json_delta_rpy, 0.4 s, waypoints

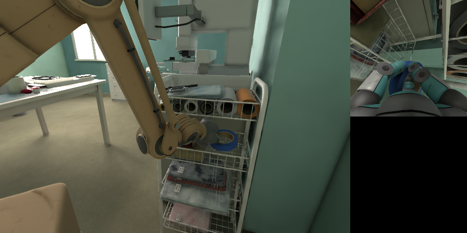R 230 -680 810, 39 -81 -44, -56 -58 59, 9, tips 0 -17 118, 9 5 119, -15 9 123. Camera -250 -277 1121, 84 -41 -36, -44 -90 0

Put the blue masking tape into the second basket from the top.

{"arm": {"position": {"x": 35.1, "y": -70.2, "z": -54.1}, "rotation": {"roll": -0.3, "pitch": -0.9, "yaw": -3.5}, "grip": 0.00, "thumb": {"thumb_x": -3.0, "thumb_y": 15.4, "thumb_z": -11.8}, "index": {"index_x": -3.5, "index_y": -3.0, "index_z": -3.0}, "middle": {"middle_x": 25.1, "middle_y": -21.1, "middle_z": -25.1}}}
